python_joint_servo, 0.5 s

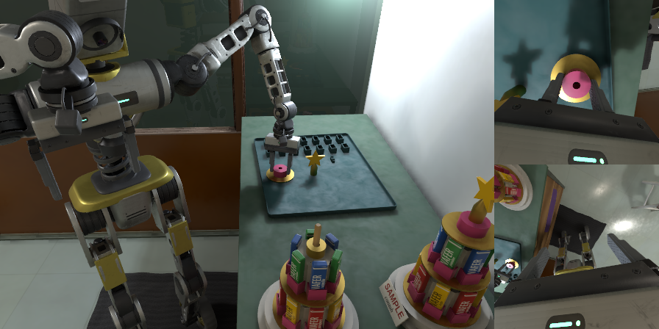R joints 126 32 -96 99 -58 98 -113, 389 -108 1220, 0 0 -100, 0 -100 0, 110. L joints 37 117 -99 116 -73 24 -73, 137 488 855, 10 -14 -98, -81 -59 0, 48. Torso joints 469. Base. Camera 887 -159 1525, -69 47 -55, 57 82 -2
right.servo_j([2.201, 0.558, -1.680, 1.721, -1.008, 1.716, -1.966])
right.gripper.move(0.110)
left.servo_j([0.637, 2.035, -1.725, 2.029, -1.280, 0.418, -1.270])
left.gripper.move(0.048)
torso.move(0.469)
base.move(0.000, 0.000, 0.000)

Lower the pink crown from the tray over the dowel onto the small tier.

right.servo_j([2.199, 0.558, -1.681, 1.723, -1.010, 1.714, -1.965])
left.servo_j([0.613, 2.119, -1.403, 2.201, -1.365, 0.640, -0.980])
left.gripper.move(0.044)
torso.move(0.470)
